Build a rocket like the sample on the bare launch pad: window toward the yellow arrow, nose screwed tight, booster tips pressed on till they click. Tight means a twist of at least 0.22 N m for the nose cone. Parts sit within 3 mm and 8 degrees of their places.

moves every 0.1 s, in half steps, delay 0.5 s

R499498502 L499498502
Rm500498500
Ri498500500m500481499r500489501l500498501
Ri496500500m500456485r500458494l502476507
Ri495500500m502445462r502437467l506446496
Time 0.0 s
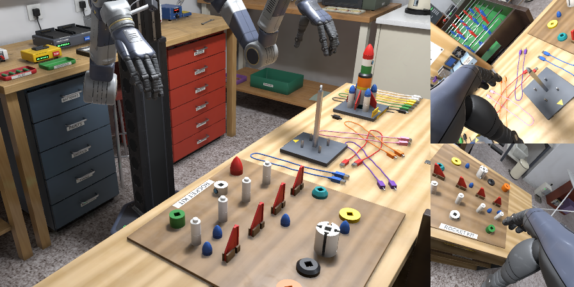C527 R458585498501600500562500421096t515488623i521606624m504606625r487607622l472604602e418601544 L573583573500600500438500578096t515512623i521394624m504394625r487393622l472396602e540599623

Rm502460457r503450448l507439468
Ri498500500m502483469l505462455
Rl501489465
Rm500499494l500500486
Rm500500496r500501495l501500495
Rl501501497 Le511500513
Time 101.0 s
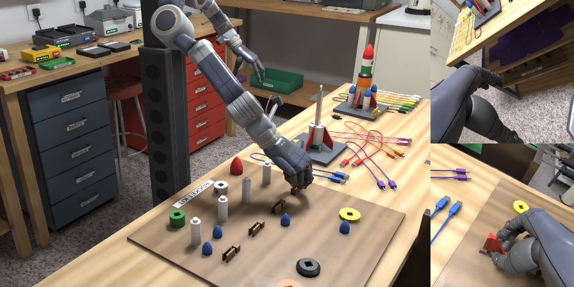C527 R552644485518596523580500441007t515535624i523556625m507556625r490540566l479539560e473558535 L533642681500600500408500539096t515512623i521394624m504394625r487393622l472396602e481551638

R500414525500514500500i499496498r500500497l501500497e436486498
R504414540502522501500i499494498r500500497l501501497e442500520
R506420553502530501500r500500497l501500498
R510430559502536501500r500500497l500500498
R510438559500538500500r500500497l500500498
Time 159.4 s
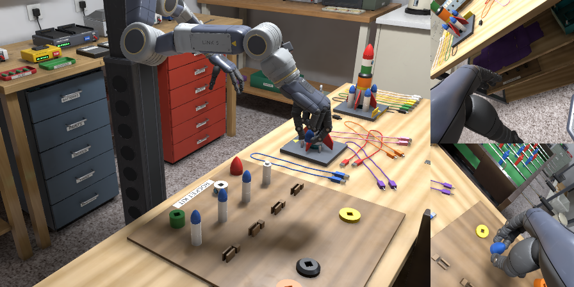C527 R551607472500600500591500459014t516532624i524561626m506559625r490543556l478542551e456564514 L510642650500600500408500540096t515512623i521394624m504394625r487393622l472396602e457551607

R473552540500500500500
R486544518
R495526502
hold
Rt500513496i498492497m500496498
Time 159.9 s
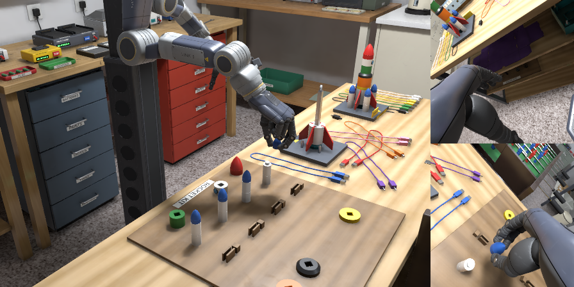C527 R537622492501600500592499460013t516531624i524561626m506559625r490543556l478542551e449572546 L510642650500600500408500540096t515512623i521394624m504394625r487393622l472396602e457551607

R498498504
hold
hold
hold
hold
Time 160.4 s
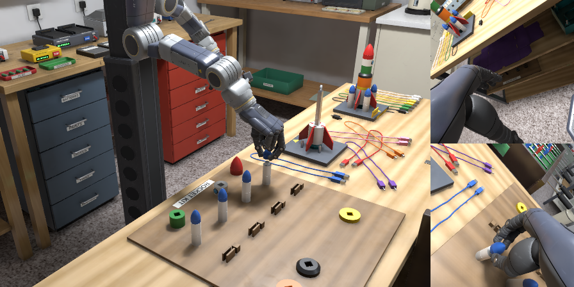C527 R533631497501600500592499460013t516531624i524561626m506559625r490543556l478542551e450572556 L510642650500600500408500540096t515512623i521394624m504394625r487393622l472396602e457551607

hold
R500498500
hold
R500498500
hold
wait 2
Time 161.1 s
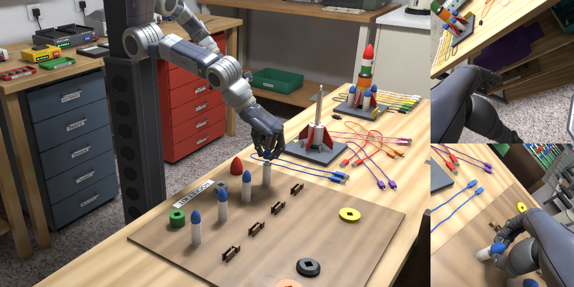C527 R533631498501600500592499460014t515532624i523561626m506559625r490543556l478542551e450572557 L510642650500600500408500540096t515512623i521394624m504394625r487393622l472396602e457551607

R498508499499500502500t502519494i498489496m500492497
R498516499496500503500t502522492i498487495m500491496
R498516499
R498512499t502523492m499491496
R498510499
